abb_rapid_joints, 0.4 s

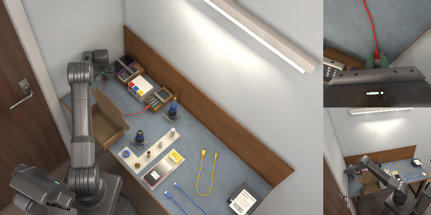R joints -17 68 55 -1 51 13, 731 138 13, 10 1 -99, -10 100 0, 16. Torso joints 467. Base. Camera -320 -318 1644, 50 5 -86, 22 -97 7
MoveAbsJ [-17.4,68.2,54.7,-1.4,51.1,12.5], vmax, fine, tool0;
g_MoveTo 15.7;
Set_torso [467.1];
Set_base [0.0,0.0,0.0];

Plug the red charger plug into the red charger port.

MoveAbsJ [-17.1,65.4,56.3,-1.8,52.5,16.0], vmax, fine, tool0;
g_MoveTo 0.0;
Set_base [0.1,0.0,0.0];
